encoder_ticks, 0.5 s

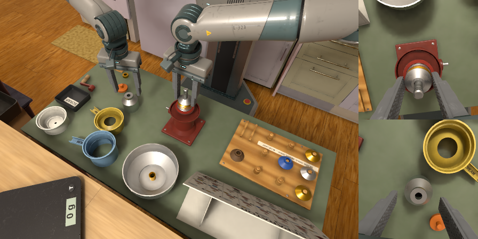R joints 93 39 -98 111 -90 83 -128, 562 -172 91, 0 0 -100, 35 -94 0, 76. L joints 110 23 -109 109 104 -74 82, 541 61 161, 0 0 -100, 1 -100 0, 50. Torso joints 536. Base. Camera 970 275 716, -51 -28 -82, -50 87 2
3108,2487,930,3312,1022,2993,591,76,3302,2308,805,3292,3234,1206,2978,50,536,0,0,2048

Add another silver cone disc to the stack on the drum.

3107,2486,929,3311,1021,2992,590,76,3294,2308,798,3294,3223,1215,2981,63,537,0,0,2048
